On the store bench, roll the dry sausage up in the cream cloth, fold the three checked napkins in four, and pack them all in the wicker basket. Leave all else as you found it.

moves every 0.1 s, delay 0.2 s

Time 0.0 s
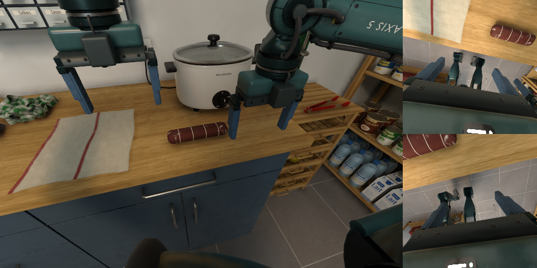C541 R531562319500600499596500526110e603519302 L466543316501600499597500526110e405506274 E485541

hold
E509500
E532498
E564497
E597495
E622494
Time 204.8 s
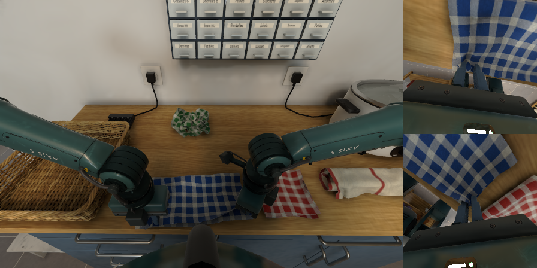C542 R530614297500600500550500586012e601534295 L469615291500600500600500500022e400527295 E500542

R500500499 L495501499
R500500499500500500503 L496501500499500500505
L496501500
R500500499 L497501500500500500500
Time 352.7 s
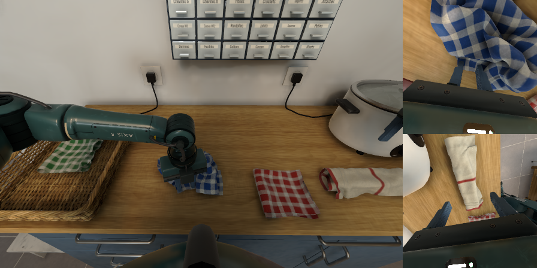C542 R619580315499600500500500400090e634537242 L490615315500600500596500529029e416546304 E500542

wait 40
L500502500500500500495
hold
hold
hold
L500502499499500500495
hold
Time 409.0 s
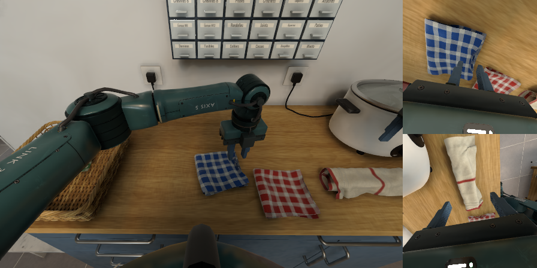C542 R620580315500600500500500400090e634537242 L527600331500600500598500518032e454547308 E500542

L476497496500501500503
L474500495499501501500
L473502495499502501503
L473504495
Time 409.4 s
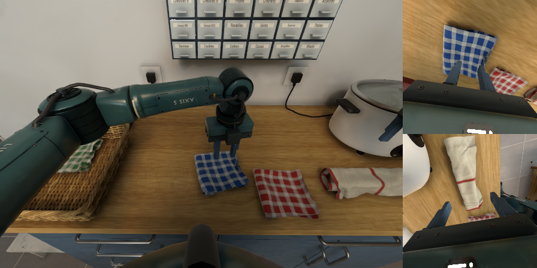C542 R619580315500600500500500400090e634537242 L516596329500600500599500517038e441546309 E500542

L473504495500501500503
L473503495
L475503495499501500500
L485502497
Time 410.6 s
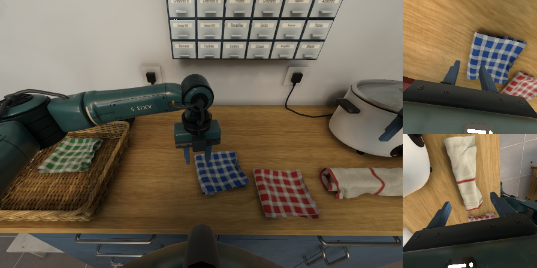C542 R620580315500600500500500400090e634537242 L499600326500600500599500514044e425548307 E500542

L504517501
L502513500
L501510500
L501509500
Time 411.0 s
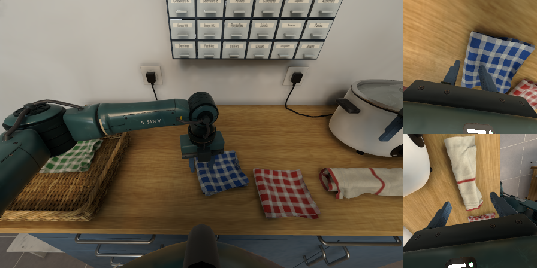C542 R619580315500600500500500400090e634537242 L501609326500600500599500517044e428553307 E500542

L501508500
L501506500
L500504500
L500503500
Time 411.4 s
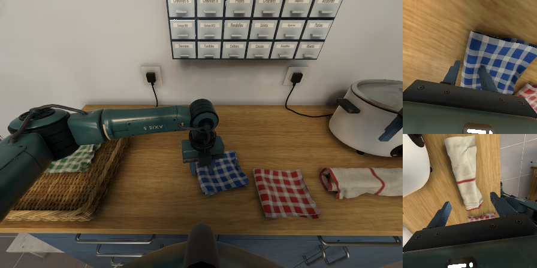C542 R619580315500600500500500400090e634537242 L502614326500600500599500517044e429555306 E500542

hold
hold
hold
L500502500500499500495
L502502500500499500490
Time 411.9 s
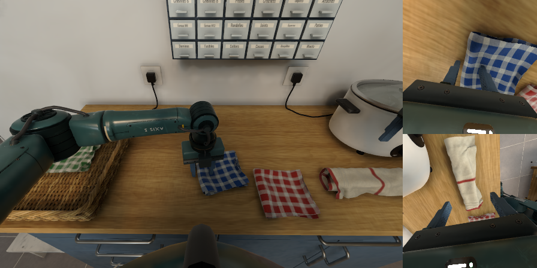C542 R620580315500600500500500400090e634537242 L502614326500600500599500517044e429555306 E500542

L502502500500500501500
L502502500500500501495
L502502501
L502502501500500500495
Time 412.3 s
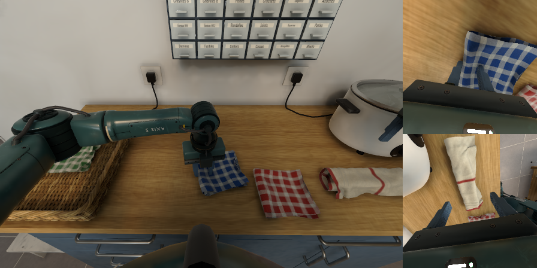C542 R620580315500600500500500400090e634537242 L503614326500600500599500517030e429555307 E500542

L502502501
L502502501500500501494
L503502500
L503502500500500500495
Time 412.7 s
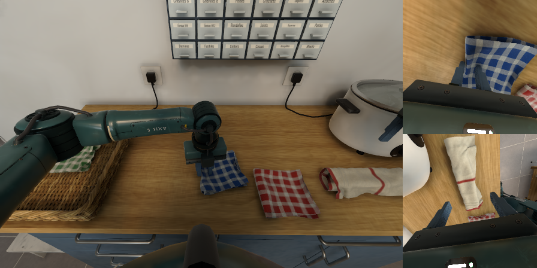C542 R620580315500600500500500400090e634537242 L504614327500600500598500517020e430555307 E500542

L503502501
L503502501500500500495
hold
L502502500500500500497
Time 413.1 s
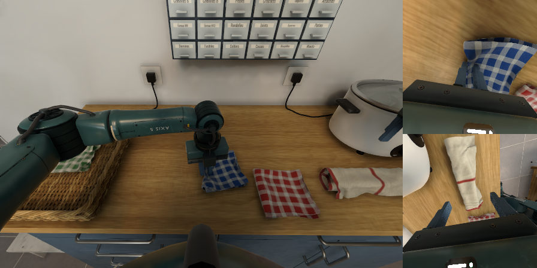C542 R620580315500600500500500400090e634537242 L505614327500600500598500517010e432555307 E500542

L503502500
L503502501
L503502501
L503502501
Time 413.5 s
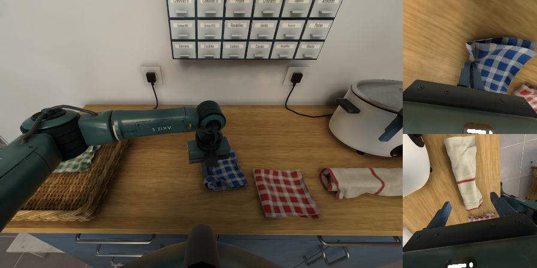C542 R620580315500600500500500400090e634537242 L506614327500600501598500517005e432555307 E500542

L502502500500500500495
hold
hold
hold
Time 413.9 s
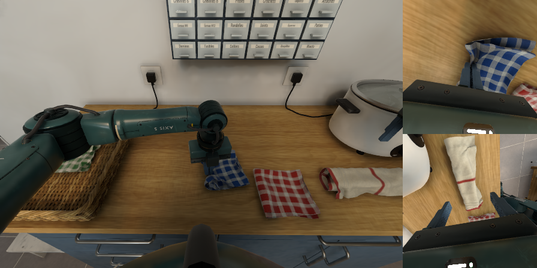C542 R620580315500600500500500400090e634537242 L507614327500600500598500517002e433555307 E500542

hold
L499497500
L498491500
L498487500e497498500
L498487499
L498488499
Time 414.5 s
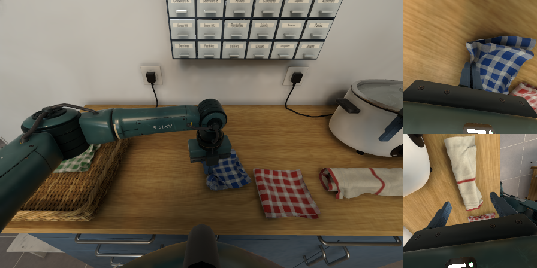C542 R619580315500600500500500400090e634537242 L506612327500600501598500517002e433554307 E500542

L497487500
L497487500
L498488500
L499493500
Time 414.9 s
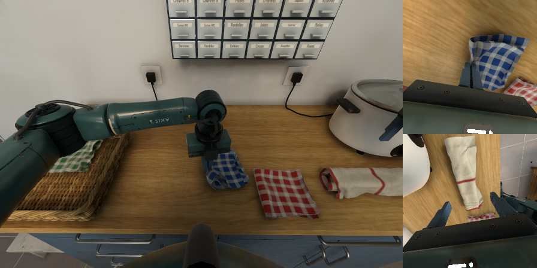C542 R620580315500600500500500400090e634537242 L505606327500600500598500517002e431552307 E500542

hold
hold
L500500500
L499498500
L496492499500501500500
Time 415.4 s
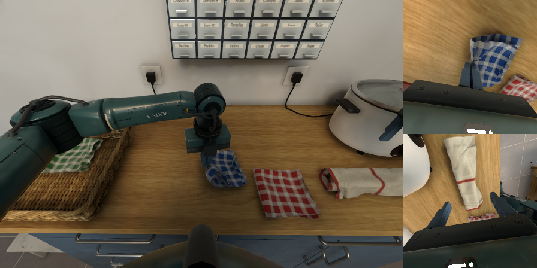C542 R619580315500600500500500400090e634537242 L505604327500600500598500517002e431551308 E500542

L492486498
L490483497
L490483497
L490484497500501500500
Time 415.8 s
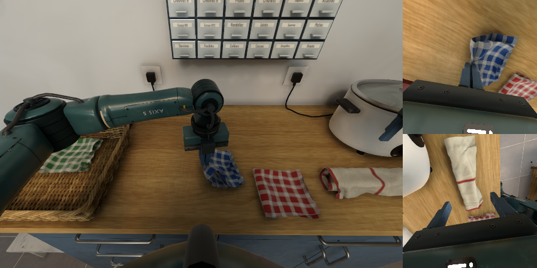C542 R619580315500600500500500400090e634537242 L503600326500600501599500516002e429549307 E500542

L489483497
L488483496499501500500
L487483496
L487483496500501501500
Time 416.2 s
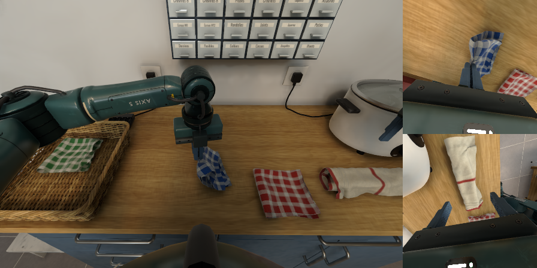C542 R619580315500600500500500400090e634537242 L498592325500600501599500516002e423545307 E500542

L486483495500502501500
L486484495
L486483496500501500500e486486495
L486483496e484481494
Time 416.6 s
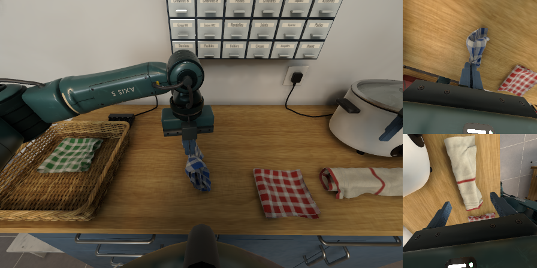C542 R619580315500600500500500400090e634537242 L492585323500600500599500514002e420542306 E500542

L485484496500501500500e486485494
L485486496e487491494
L484487496499502500500
L484487496
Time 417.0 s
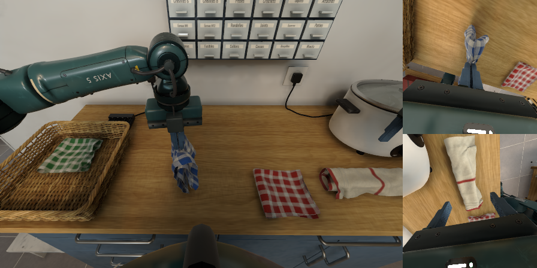C542 R620580315500600500500500400090e634537242 L486578322500600501599500512002e413536303 E500542

L483487496500501500500e484489491
L483488496500501500500e485484490
L483488497500501500500e485488490
L483488497500502500500e487493491
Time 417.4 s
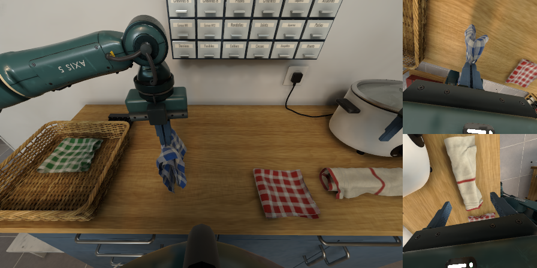C542 R620580315500600500500500400090e634537242 L479572320500600500599500510002e407532300 E500542

L483487496e486493490
L483487496500501501500e487488489
L485489497500501501500e488487489
L491493498499501500500e491492492
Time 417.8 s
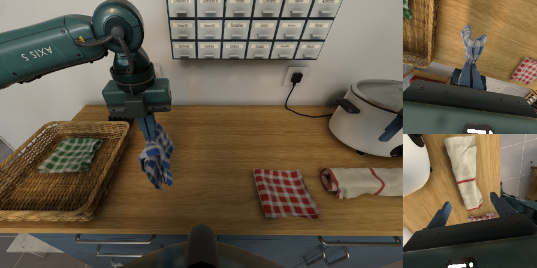C542 R619580315500600500500500400090e634537242 L470566318500600501600500508002e399526294 E500542

hold
hold
hold
hold
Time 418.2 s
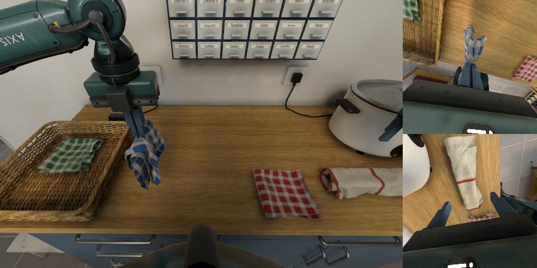C542 R620580315500600500500500400090e634537242 L467563318500600500600500507002e397524292 E500542

hold
hold
hold
hold
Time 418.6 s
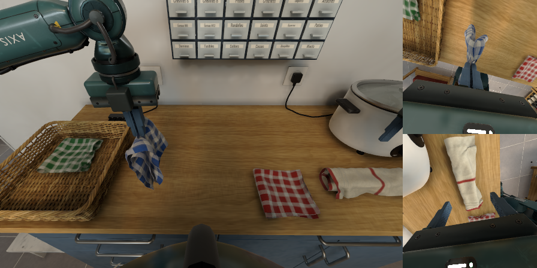C542 R620580315500600500500500400090e634537242 L467564318500600500600500507002e397524292 E500542

hold
hold
hold
hold
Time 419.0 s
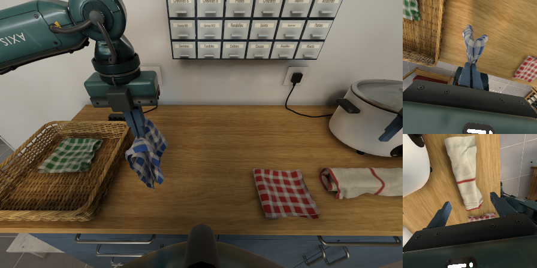C542 R620580315500600500500500400090e634537242 L467564318500600500600500507002e397524292 E500542

hold
hold
hold
hold
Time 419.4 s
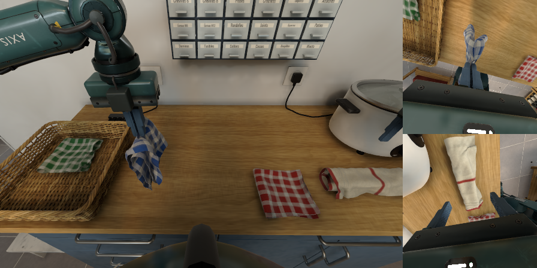C542 R620580315500600500500500400090e634537242 L467564318500600500600500507002e397524292 E500542

hold
hold
hold
L487496499501501500500
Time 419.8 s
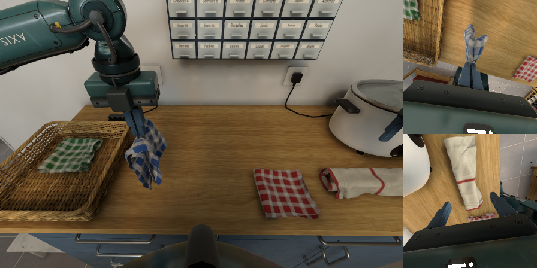C542 R619580315500600500500500400090e634537242 L467564318500600500600500507002e397524292 E500542

L474492498501502500500
L469490497500502500500
L470490497499503500500
L471491497e481498480
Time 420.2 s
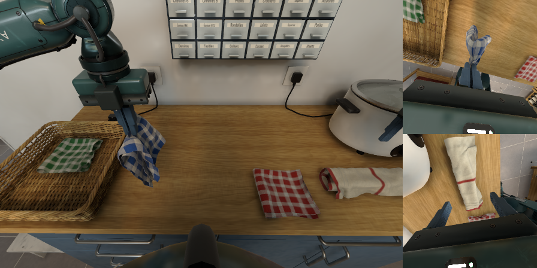C542 R619580315500600500500500400090e634537242 L461562317500600501600500505002e393525289 E500542

L470492497500502501500e481493477
L470494497e483495478
L471496497
L471498498
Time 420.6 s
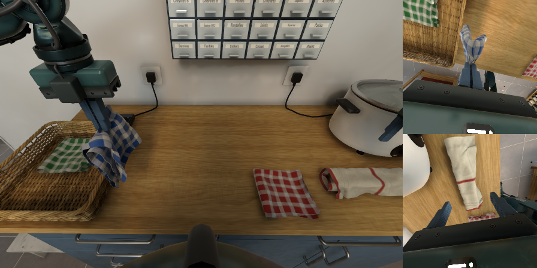C542 R619580315500600500500500400090e634537242 L448558316500600500600500502002e384524280 E500542

L470498498
L470499498
L471500498
L473502498
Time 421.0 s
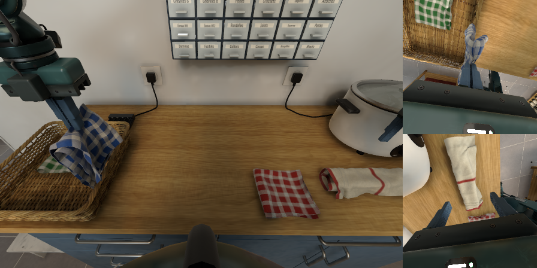C542 R619580315500600500500500400090e634537242 L435557315500600501600500502002e378526271 E500542

L477504499500500500500
L482509499
L487514499
L491518500
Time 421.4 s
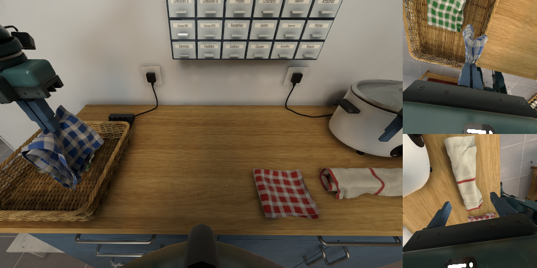C542 R620580315500600500500500400090e634537242 L422558314500600501600500502002e372530262 E500542

L494520500
L494521500
L494521500
L495520500
